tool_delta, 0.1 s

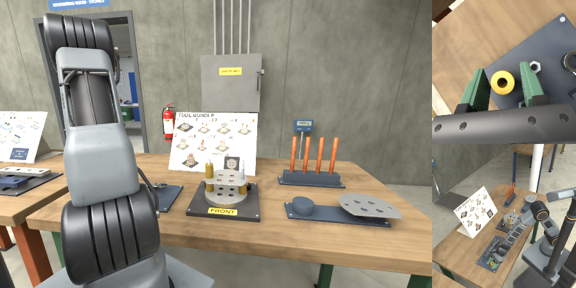R -438 345 632, -51 78 37, 58 0 81, 44. Base. Camera 392, 0 28 96, 100 1 0

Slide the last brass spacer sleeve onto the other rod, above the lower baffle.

R499500503500500500500 B500500500
